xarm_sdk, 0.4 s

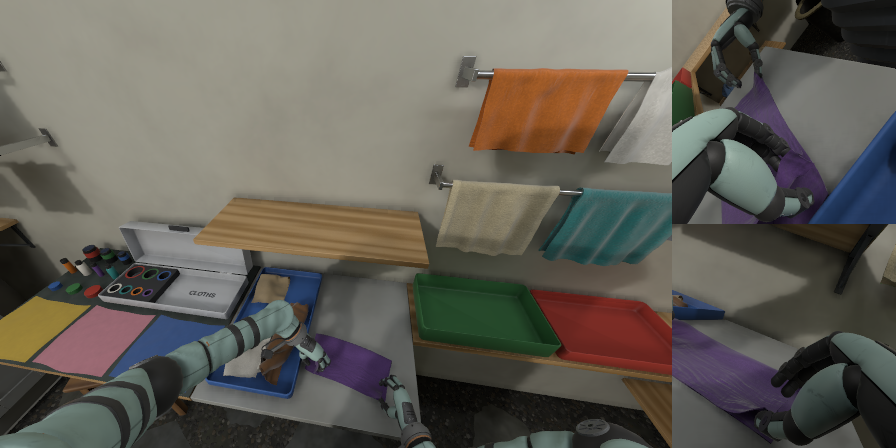R 355 -71 27, 46 48 -75, 87 -7 48, 25, tips 13 21 104, 18 58 105, 4 58 105. L 400 126 17, 0 0 -100, 17 98 0, 26, tips 13 -20 104, 18 -59 105, 3 -59 105. Base. Head 9 36. Camera 85 13 768, 80 12 -59, 15 -99 0
right.set_servo_cartesian([355.2, -71.0, 26.9, 147.1, -26.7, 101.3])
right.set_gripper_position(260)
right.move_thumb(12.8, 20.6, 104.3)
right.move_index(17.8, 57.9, 105.3)
right.move_middle(3.6, 57.9, 104.9)
left.set_servo_cartesian([399.8, 125.7, 17.3, -179.8, -0.2, 170.0])
left.set_gripper_position(277)
left.move_thumb(12.7, -20.0, 104.4)
left.move_index(17.5, -59.0, 105.5)
left.move_middle(3.2, -58.9, 104.9)
base.move(0.0, 0.0, 0.0)
head.move(8.5, 35.6)

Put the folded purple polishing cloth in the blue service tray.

right.set_servo_cartesian([341.4, -78.9, 31.9, 147.1, -26.7, 101.3])
right.set_gripper_position(263)
right.move_thumb(12.8, 20.0, 104.1)
right.move_index(17.8, 57.6, 105.3)
right.move_middle(3.2, 58.7, 104.9)
left.set_servo_cartesian([400.8, 131.4, 26.5, -179.8, -0.3, 170.0])
left.set_gripper_position(275)
left.move_thumb(12.6, -20.3, 104.3)
left.move_index(17.7, -59.5, 105.0)
left.move_middle(3.3, -59.5, 104.6)
base.move(0.1, 0.0, 0.0)
head.move(8.5, 35.7)
